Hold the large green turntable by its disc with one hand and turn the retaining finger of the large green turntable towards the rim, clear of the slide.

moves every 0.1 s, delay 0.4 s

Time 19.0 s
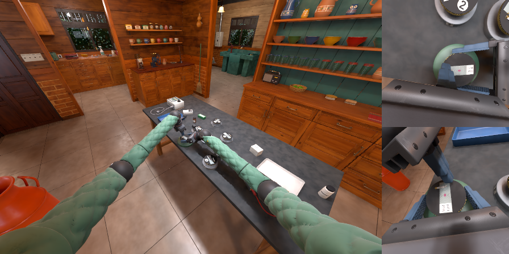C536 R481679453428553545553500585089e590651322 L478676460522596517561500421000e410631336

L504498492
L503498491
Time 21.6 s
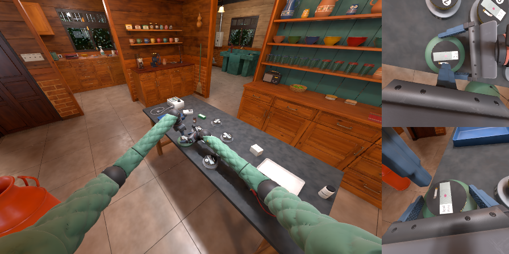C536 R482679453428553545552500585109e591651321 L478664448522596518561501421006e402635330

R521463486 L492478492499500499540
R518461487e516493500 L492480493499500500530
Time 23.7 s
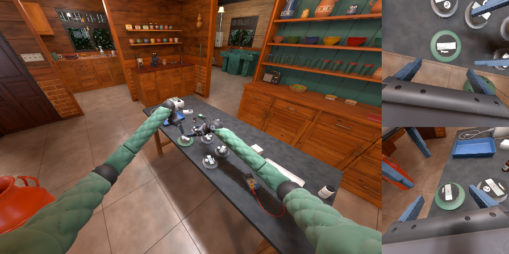C536 R496653444428553545552500585109e609646318 L471648443523596517561500421110e394632331

hold
hold
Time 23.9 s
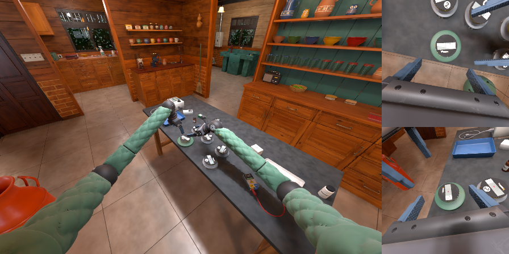C536 R496653444428553545552500585109e609646318 L471648443523596517561500421110e394632331

hold
hold
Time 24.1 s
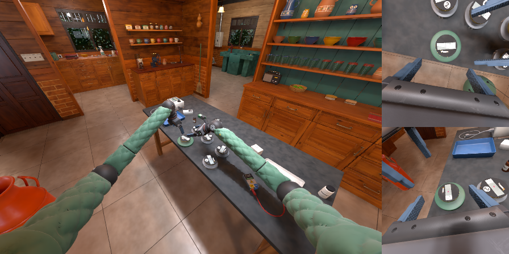C536 R496653444428553545552500585109e609646318 L471648443523596517561500421110e394632331

done
